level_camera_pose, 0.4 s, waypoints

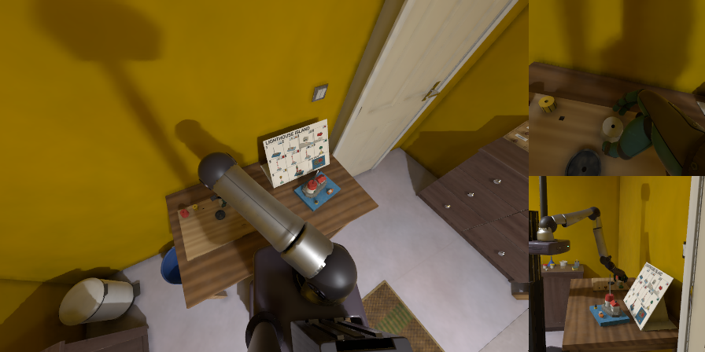R -230 894 450, -40 91 -9, -22 0 98, 58, tips 15 10 125, 24 83 125, 7 83 125, -10 40 66, -22 39 59. Base. Camera 1751, 0 83 56, 100 0 0
R443723362460591491478500598058t500500500i500500500m500500500r500500500l500500500 B500500500

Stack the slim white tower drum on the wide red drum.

R443727362460591491478500598058t500499500
